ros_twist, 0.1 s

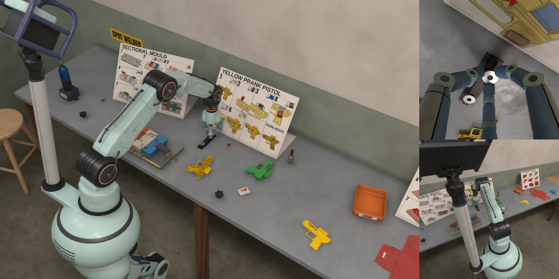R 591 -63 30, 0 0 -100, -1 -100 0, 17, tips 0 -16 146, 16 9 147, -14 8 147. Base. Camera -675 -955 1444, 59 42 -68, 58 -82 0

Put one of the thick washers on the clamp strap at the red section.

twist: {linear: {x: -0.007, y: 0.014, z: 0.159}, angular: {x: 0.00, y: 0.00, z: 0.00}}
gripper: {position: 0.002}
thumb: {thumb_x: 0.000, thumb_y: 0.000, thumb_z: 0.000}
index: {index_x: 0.000, index_y: 0.000, index_z: 0.000}
middle: {middle_x: 0.000, middle_y: 0.000, middle_z: 0.000}
cmd_vel: {linear: {x: 0.000, y: 0.000}, angular: {z: 0.00}}
